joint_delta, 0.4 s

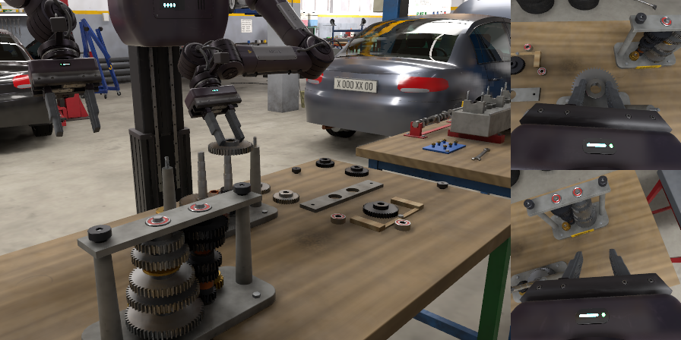R joints 79 94 -94 129 -47 -26 -66, 456 -354 282, 57 0 -82, 0 -100 0, 50. L joints 41 20 -84 112 -8 -94 -85, 428 -43 217, 68 4 -73, 6 -100 0, 37. Torso joints 859. Base. Camera 1292 -513 439, -82 50 -29, 53 85 -1

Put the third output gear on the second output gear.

R500498500502498497503500 L501347460417542341593490 B500500500
